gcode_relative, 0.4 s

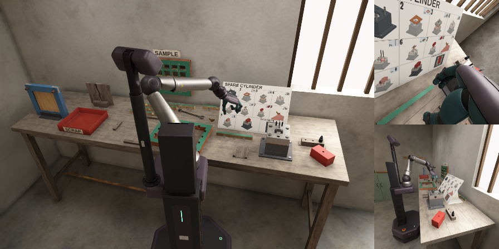R 412 -227 191, 0 -1 -100, 33 -95 1, 57, tips 15 11 125, 24 83 125, 6 83 125, -10 40 66, -21 39 60. Base. Camera -972 -184 1055, 81 13 -57, 12 -99 -5

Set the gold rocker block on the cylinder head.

G91 G1 X18.3 Y91.6 Z-15.6 A0.0 B-0.3 C4.7 S57.3
